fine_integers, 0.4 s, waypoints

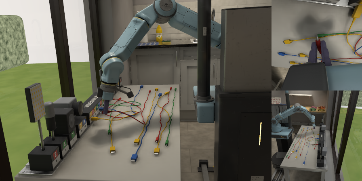R -165 588 107, -7 20 -98, 95 31 0, 10. Base. Camera -1181 291 469, 95 16 -26, 15 -99 -6
-16473,58806,10659,-17325,-23984,-1849,1015,0,0,0

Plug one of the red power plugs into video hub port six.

-2747,63312,9762,-21097,-21023,-2240,0,-7,-1,1
